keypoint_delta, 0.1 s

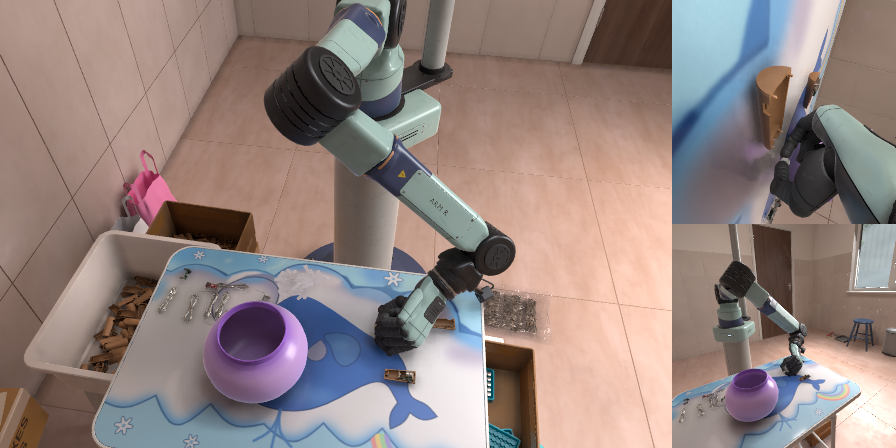R 69 797 487, -83 53 19, -14 12 -98, 0, tips 18 34 107, 19 54 108, 7 44 67, -10 41 60, -21 40 54. Camera 802, 0 74 68, 100 -1 0

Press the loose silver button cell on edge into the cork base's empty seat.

R502500500500500504499501496t500502498i500498500m500500499r500500501l500500501
